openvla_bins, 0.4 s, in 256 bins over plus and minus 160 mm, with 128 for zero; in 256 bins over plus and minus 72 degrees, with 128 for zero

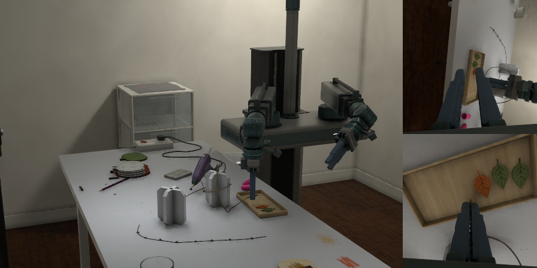R 174 211 1867, 1 97 25, -6 25 -97, 1. L 440 101 1876, -62 69 -38, -43 -70 -57, 18. Camera 1446, -1 -97 -25

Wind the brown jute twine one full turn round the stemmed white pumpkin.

124 130 121 128 115 129 0 128 128 128 128 128 128 56
